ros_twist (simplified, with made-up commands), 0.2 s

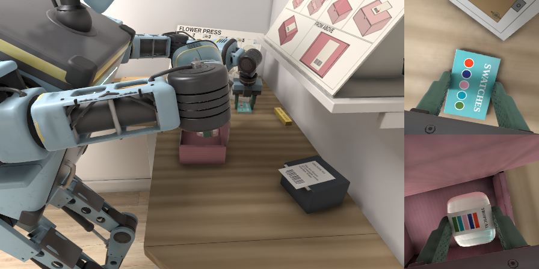R 409 108 95, 21 0 -98, 3 -100 1, 54. L 563 432 16, 0 21 -98, 100 -1 0, 55. Base. Camera 406 -615 517, -1 85 -53, 100 3 2

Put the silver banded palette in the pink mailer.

right_twist: {linear: {x: 0.005, y: 0.029, z: -0.138}, angular: {x: 0.00, y: 0.00, z: 0.00}}
right_gripper: {position: 0.051}
left_twist: {linear: {x: 0.000, y: 0.000, z: 0.000}, angular: {x: 0.00, y: 0.00, z: 0.00}}
left_gripper: {position: 0.052}
cmd_vel: {linear: {x: 0.000, y: 0.000}, angular: {z: 0.00}}
